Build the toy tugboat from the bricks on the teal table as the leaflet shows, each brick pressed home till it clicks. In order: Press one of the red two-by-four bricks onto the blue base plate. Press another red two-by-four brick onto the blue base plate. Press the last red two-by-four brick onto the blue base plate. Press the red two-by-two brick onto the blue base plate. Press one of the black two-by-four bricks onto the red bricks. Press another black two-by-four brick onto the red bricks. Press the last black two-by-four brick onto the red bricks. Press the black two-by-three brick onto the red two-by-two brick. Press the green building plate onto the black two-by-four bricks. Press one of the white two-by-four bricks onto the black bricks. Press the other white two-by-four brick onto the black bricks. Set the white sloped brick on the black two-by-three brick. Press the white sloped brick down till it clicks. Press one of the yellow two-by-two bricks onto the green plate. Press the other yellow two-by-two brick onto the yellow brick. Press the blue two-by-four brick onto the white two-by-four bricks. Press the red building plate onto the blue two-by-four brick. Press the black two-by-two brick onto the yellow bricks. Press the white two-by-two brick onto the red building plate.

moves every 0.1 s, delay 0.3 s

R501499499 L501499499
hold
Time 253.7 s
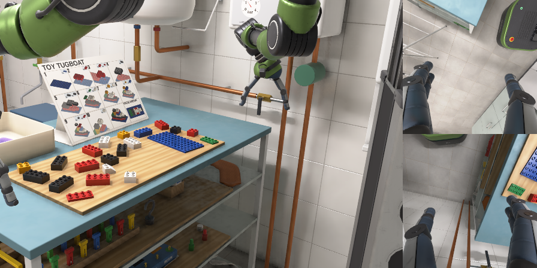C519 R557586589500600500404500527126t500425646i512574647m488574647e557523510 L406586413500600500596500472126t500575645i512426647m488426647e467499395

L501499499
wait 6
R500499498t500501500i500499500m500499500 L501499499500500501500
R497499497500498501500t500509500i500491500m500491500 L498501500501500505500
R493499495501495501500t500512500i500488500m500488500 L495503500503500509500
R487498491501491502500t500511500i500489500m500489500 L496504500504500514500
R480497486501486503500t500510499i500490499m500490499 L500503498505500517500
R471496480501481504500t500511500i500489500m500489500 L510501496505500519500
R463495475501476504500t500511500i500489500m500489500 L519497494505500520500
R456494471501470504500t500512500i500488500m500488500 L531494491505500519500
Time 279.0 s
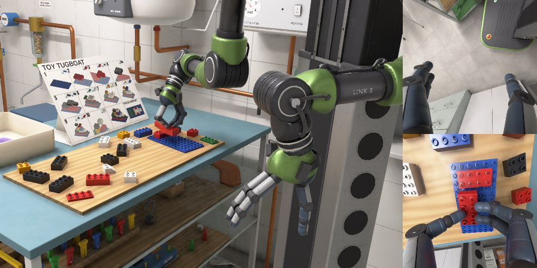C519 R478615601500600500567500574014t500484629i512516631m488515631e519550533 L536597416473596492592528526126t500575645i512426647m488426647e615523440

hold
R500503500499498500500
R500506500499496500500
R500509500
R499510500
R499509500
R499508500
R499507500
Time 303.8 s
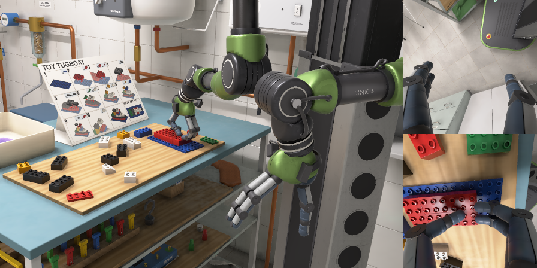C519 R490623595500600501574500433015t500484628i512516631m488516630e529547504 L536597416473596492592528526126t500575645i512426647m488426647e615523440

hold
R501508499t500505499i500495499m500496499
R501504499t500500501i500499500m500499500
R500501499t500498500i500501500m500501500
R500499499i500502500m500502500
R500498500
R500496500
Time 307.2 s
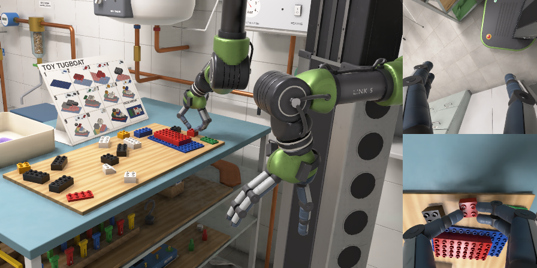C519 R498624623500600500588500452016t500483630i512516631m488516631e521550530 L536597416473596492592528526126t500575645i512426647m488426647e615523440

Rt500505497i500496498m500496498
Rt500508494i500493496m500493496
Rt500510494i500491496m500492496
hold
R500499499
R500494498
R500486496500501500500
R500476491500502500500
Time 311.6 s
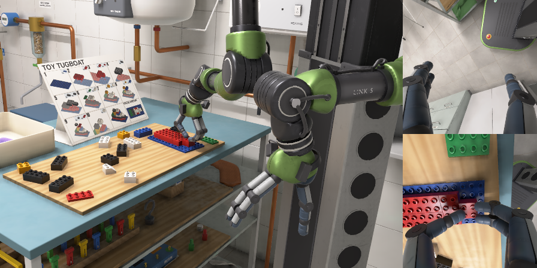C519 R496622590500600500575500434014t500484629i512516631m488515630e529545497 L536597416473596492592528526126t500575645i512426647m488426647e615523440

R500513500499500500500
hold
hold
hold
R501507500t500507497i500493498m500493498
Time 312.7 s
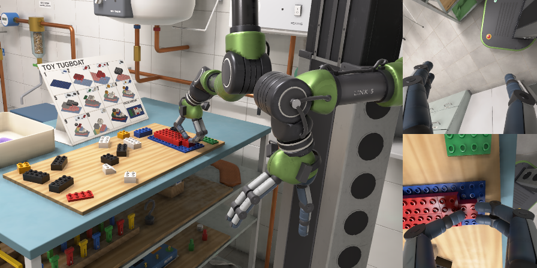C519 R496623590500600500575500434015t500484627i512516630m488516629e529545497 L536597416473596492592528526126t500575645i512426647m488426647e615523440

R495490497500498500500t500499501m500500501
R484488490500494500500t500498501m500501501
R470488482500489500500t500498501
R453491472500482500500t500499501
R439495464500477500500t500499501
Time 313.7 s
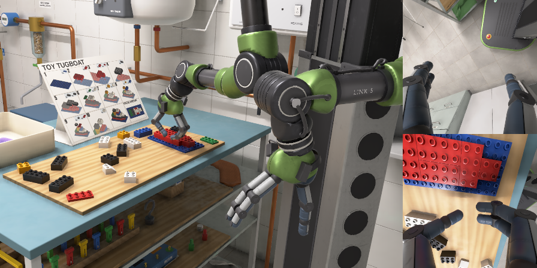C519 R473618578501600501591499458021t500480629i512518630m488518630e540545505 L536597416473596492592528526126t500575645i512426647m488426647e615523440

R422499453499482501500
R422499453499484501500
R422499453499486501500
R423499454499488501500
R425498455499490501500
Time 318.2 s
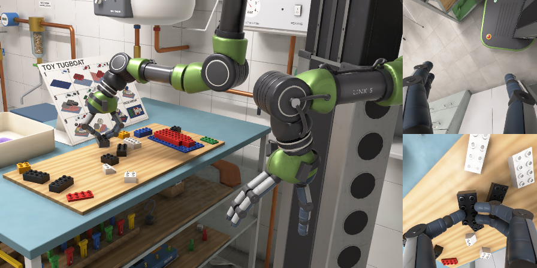C519 R433614569499600500590501544015t500484629i512516630m488516630e520550528 L536597416473596492592528526126t500575645i512426647m488426647e615523440

R560498560501483499500
R557498557501484499500
R551498552501486499500
R541499541500489498500
R528501529500493498500
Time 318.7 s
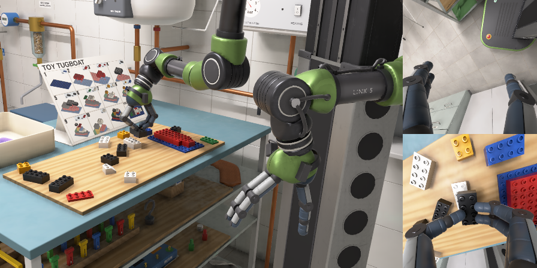C519 R457614593499600500576501565015t500484629i512516630m488516630e518550533 L536597416473596492592528526126t500575645i512426647m488426647e615523440

R517501517500496498500
hold
hold
R501500500
hold
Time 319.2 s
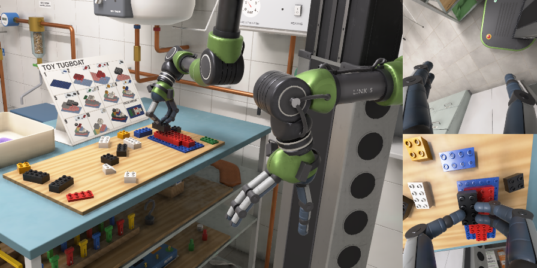C519 R471614606499600500568501574015t500484629i512516630m488516630e516549540 L536597416473596492592528526126t500575645i512426647m488426647e615523440

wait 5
R501502500
R501504500
R501506500500501501500
R500506499
R500506499t500509495i500492496m500492496
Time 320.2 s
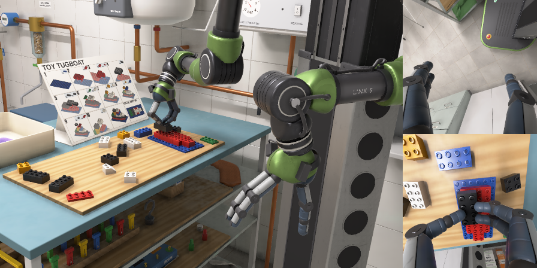C519 R472614606500600500567500574015t500484629i512516630m488516630e516549540 L536597416473596492592528526126t500575645i512426647m488426647e615523440

R500506499
R501504499
R501503499
R501504499
R500508499
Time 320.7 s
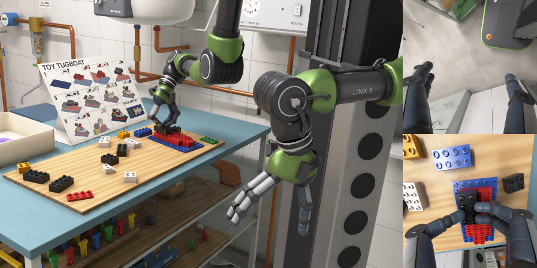C519 R472617606499600500568501573015t500484629i512516630m488516630e516549540 L536597416473596492592528526126t500575645i512426647m488426647e615523440

R500512499
R500515499
R500516500
R500514500500500499500
hold
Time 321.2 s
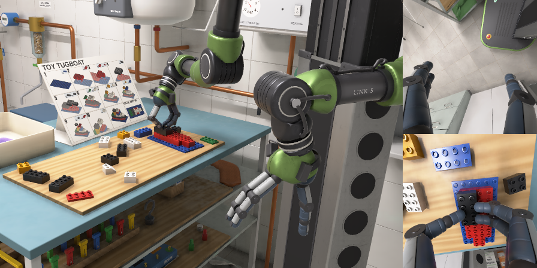C519 R472618606499600500568501573015t500483629i512515629m488515629e516549541 L536597416473596492592528526126t500575645i512426647m488426647e615523440

hold
hold
R500507500t500505499i500496499m500496499
R500503500t500500501i500499500m500499500
R500500500t500499500i500501500m500501500
R500498500
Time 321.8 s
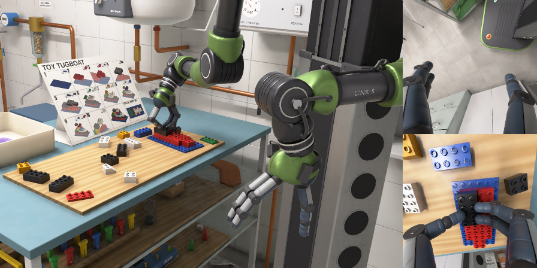C519 R472619606499600500568501574015t500484627i512516629m488516629e516549541 L536598416473596493592528526126t500575645i512426647m488426647e615523440

hold
R500496499
R500493498
R498489495500502500500
R490488486500507500500t500499501i500501500m500501500
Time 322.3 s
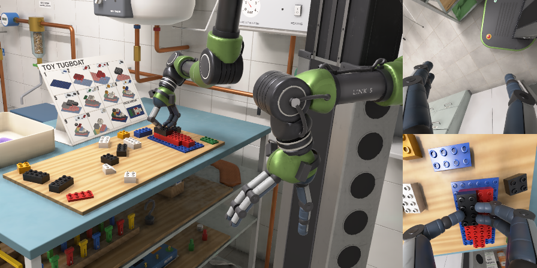C519 R472618607499600500568500573017t500483627i512517629m488517629e516549540 L536597416473596492592528526126t500575645i512426647m488426647e615523440

R480489474500514500500t500498502i500502501m500502501
R468494459500522500500
R459499447500529500500
R454504439500533500500t500499501
R452506436500534501500
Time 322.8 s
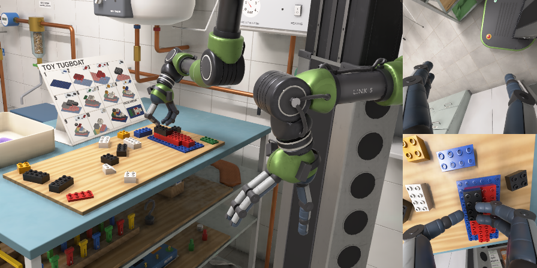C519 R468615602500600500574500567019t500482628i512518630m488518630e518549534 L536597416473596492592528526126t500575645i512426647m488426647e615523440

R455506440500532501500
R460506448500528502500
R469504461500521502500
R479503473500514502500
R488501485500508502500
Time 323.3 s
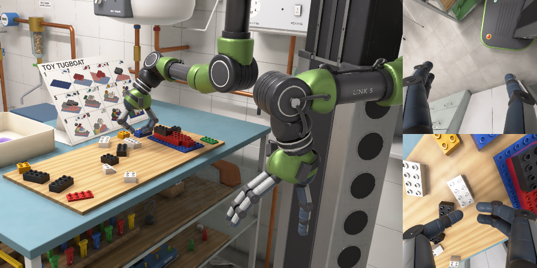C519 R449616579502600500596498529021t500480629i512518630m488519630e526550523 L536597416473596492592528526126t500575645i512426647m488426647e615523440

hold
hold
hold
hold
hold
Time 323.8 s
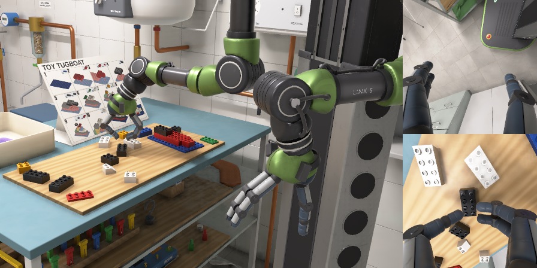C519 R442617571500600500599500512021t500480629i512518630m488519630e528549522 L536597416473596492592528526126t500575645i512426647m488426647e615523440

hold
R501506500
R501512500500500499500
R501516500
R500517500
R500514499
R500511499t500504500i500496500m500496500
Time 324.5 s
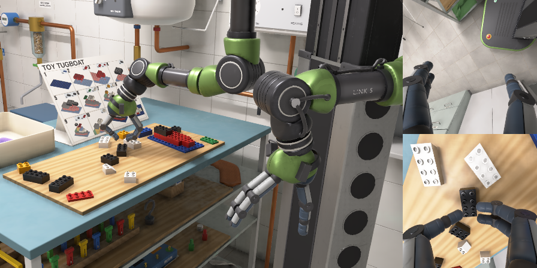C519 R442619571500600500599500512021t500480629i512518630m488519630e528550523 L536597416473596492592528526126t500575645i512426647m488426647e615523440

R500507500t500505500i500495500m500495500
Rt500505500
Rt500505500i500495500m500495500
Rt500502499i500498499m500499499
Rt500505496i500496497m500496497
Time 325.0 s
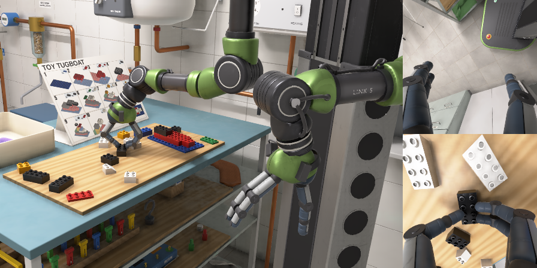C519 R442624570500600500599500512015t500484629i512516631m488516631e527550523 L536597416473596492592528526126t500575645i512426647m488426647e615523440

Rt500509494i500493496m500493496
Rt500510494
hold
R501498500
R501492500
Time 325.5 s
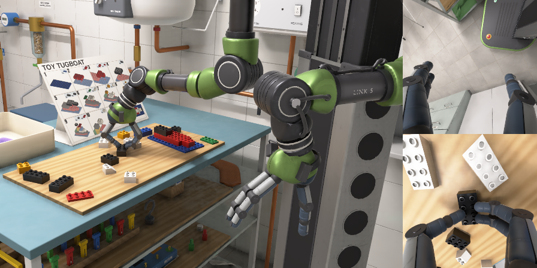C519 R442624570500600500599500512015t500484629i512516631m488516630e527550523 L536597416473596492592528526126t500575645i512426647m488426647e615523440

R503483504500498500500
R508473510500495500500
R518470522500489500500
R531472538500482500500
R541477551500476500500
R548480561500472500500
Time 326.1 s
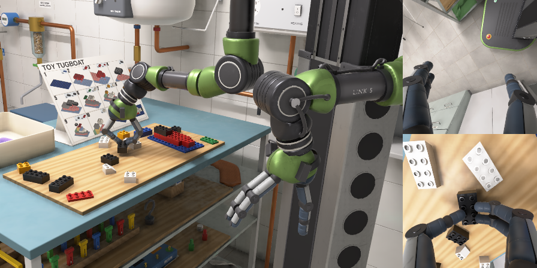C519 R443619572500600500599500515015t500484629i512516631m488516631e528550522 L536597416473596492592528526126t500575645i512426647m488426647e615523440

R551484565500470500500
R552487566500469500500
R549492562500471499500
R545496556501473499500
R536500543500478499500
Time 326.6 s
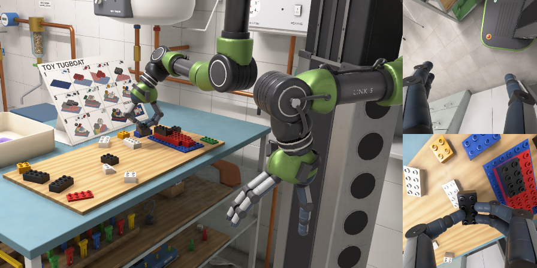C519 R461610593499600501588500548015t500484629i512516631m488516631e520550529 L536597416473596492592528526126t500575645i512426647m488426647e615523440

R524503529500485499500
R513504516499492499500
hold
R502501502
hold
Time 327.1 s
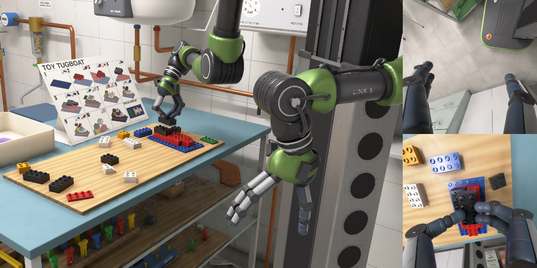C519 R477610612499600501568500573015t500484629i512516631m488516631e516548543 L536597416473596492592528526126t500575645i512426647m488426647e615523440

R501500499500500499500
hold
hold
hold
hold
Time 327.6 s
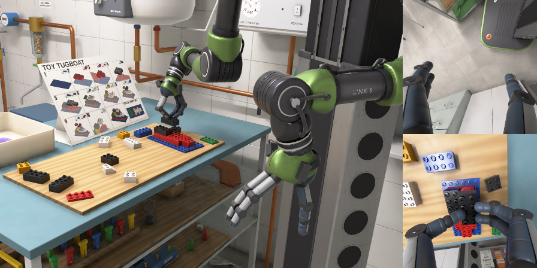C519 R478610613500600500567500574015t500484629i512516631m488516631e516548544 L536597416473596492592528526126t500575645i512426647m488426647e615523440

hold
R500503499
R500506499501501500500
R500509499
R500510499
R499509499
R499508498
R499507498500500500500
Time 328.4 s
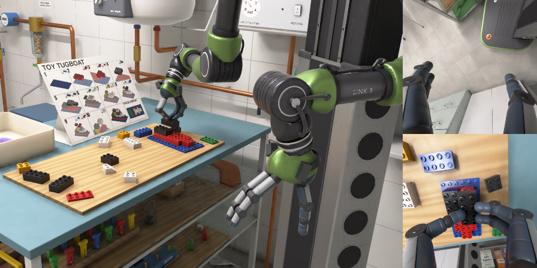C519 R478612613500600500568500573015t500484629i512516631m488516631e516548544 L536597416473596492592528526126t500575645i512426647m488426647e615523440

R499507499
R500506499
R500505499i500492496m500492496
R501504499
R502503498
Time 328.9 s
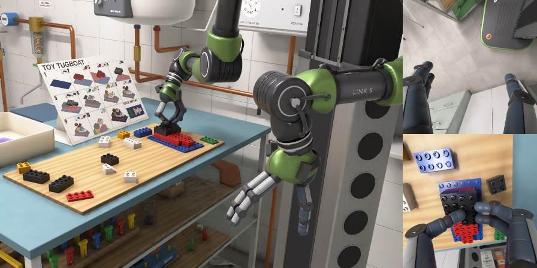C519 R477616612500600500568500573015t500484629i512516631m488516631e516548544 L536597416473596492592528526126t500575645i512426647m488426647e615523440

R501505499
R500508499t500508496i500493496
R500512499t500509495i500492496
R500515499
R500516499t500509496
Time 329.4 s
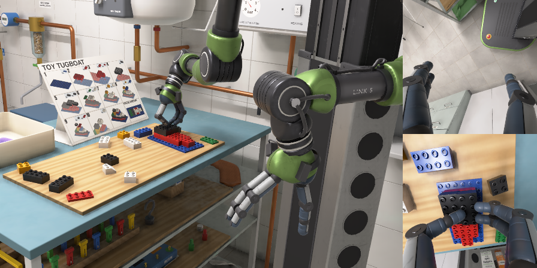C519 R477617612500600500568500573015t500484629i512516630m488516630e516548544 L536597416473596492592528526126t500575645i512426647m488426647e615523440

Rt500510495
hold
hold
hold
R501507500t500505499i500496499m500496499
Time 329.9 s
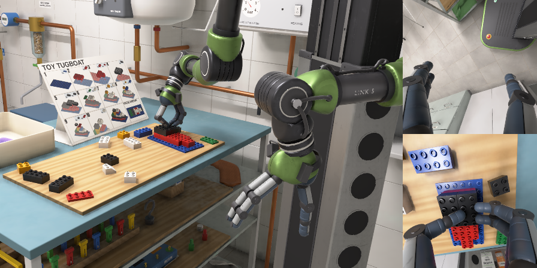C519 R477619612500600501568500574015t500484627i512516629m488516630e516548545 L536598416473596493592528526126t500575645i512426647m488426647e615523440

R501503500t500500501i500499500m500499500
R500500500t500499500i500501500m500501500
R500498500
R500497499
R500496499
R500493498
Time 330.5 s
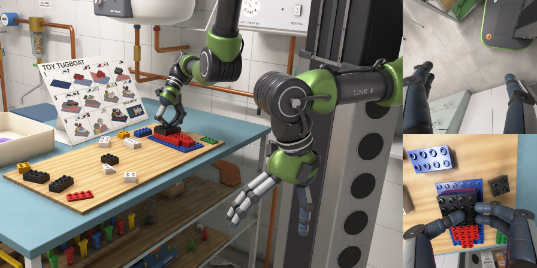C519 R477619612500600500568500573016t500483627i512516629m488517630e516548545 L536597416473596492592528526126t500575645i512426647m488426647e615523440

R497490495i500501500m500501500
R490488486500498500500t500499502i500501501m500501501
R480488474500496500500t500498502i500501501m500501501
R468492459500493500500t500498502i500501501m500501501
R458496447500491500500
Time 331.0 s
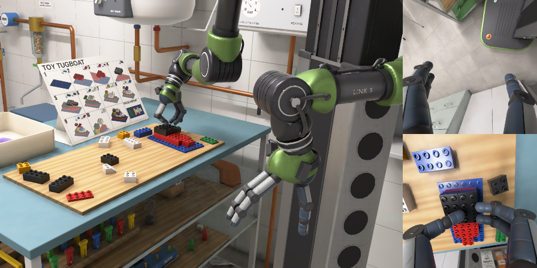C519 R476616611500600500568500574018t500483627i512517630m488517630e516548543 L536597416473596492592528526126t500575645i512426647m488426647e615523440

R452499439500490500500
R449501435500489500500t500499500
R448502434500489501500
R448503433499488501500
R447502434499488501500
